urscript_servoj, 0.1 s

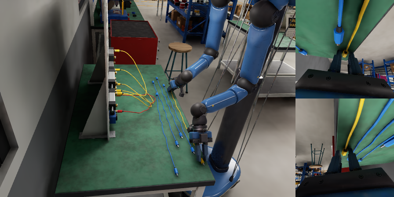R joints -42 -15 99 -36 -101 113, 310 -182 19, 19 -61 -77, 96 29 0, 23. L joints 21 -15 99 -39 -73 78, 316 449 18, -1 64 -77, -100 -1 0, 22. Torso joints 804. Base. Camera 729 1107 783, -17 -83 -54, -99 15 7
servoj([-0.7388, -0.2623, 1.7345, -0.6348, -1.7693, 1.9773]) # right
rq_move(193) # right
servoj([0.3624, -0.2634, 1.7335, -0.6856, -1.2687, 1.3598]) # left
rq_move(194) # left
set_torso([0.804])
set_base([0.000, 0.000, 0.0000])

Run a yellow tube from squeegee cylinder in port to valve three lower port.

rq_move(254) # right
servoj([0.3619, -0.2640, 1.7347, -0.6854, -1.2692, 1.3598]) # left
rq_move(254) # left
set_base([0.000, 0.000, -0.0001])
